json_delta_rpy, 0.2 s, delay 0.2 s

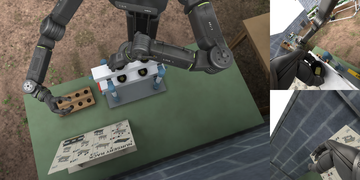R 606 -213 347, -28 96 0, 96 28 0, 24, tips 12 21 105, 18 58 105, 4 57 106, -10 58 102, -23 60 92. L 385 -26 393, 1 1 -100, -26 97 1, 45, tips 13 -10 105, 18 -68 105, 3 -68 105, -11 -62 102, -24 -63 92. Base. Camera 693 114 1215, -24 -5 -97, -21 98 0

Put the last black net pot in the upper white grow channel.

{"left": {"grip": 0.38}}
